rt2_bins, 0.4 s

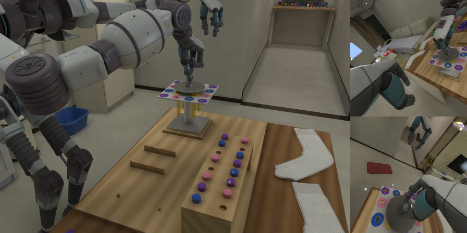R 706 172 241, -2 -1 -100, 28 96 -1, 3, tips 6 41 153, 38 73 156, 9 55 87. L 672 483 346, 1 0 -100, -91 42 -1, 17, tips 22 -32 153, 23 -85 155, 9 -54 93. Base. Camera 1095 -751 571, -39 80 -45, 90 44 -1

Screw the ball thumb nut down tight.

0 128 128 128 128 128 128 255 134 127 127 122 130 128 128 128 128 128 128 128 128 128 128 219 128 128 128 128 128 128 128 128 128 128 128 128
